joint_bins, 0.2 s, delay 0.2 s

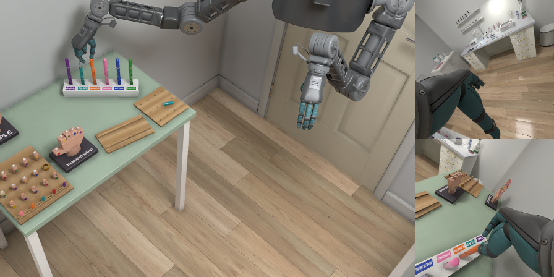R joints -6 36 74 70 35 -77 -37, 196 -842 946, -6 4 -100, 80 -59 -7, 10, tips 14 29 124, 15 65 125, 6 44 74, -10 40 66. L joints 25 -9 -37 120 -16 -115 29, 460 -4 1137, 0 0 -100, -100 0 0, 96, tips 15 12 123, 21 -106 124, 4 -106 125, -13 -107 122. Torso joints 467. Base. Camera 1638 -170 2301, -65 -7 -76, -19 98 7

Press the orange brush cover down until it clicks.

128 127 128 126 128 129 127 27 128 128 128 128 128 128 128 128 128 128 128 128 128 128 128 128 128 128 128 255 128 128 128 128 128 128 128 128 128 128 128 128 128 128 128 128
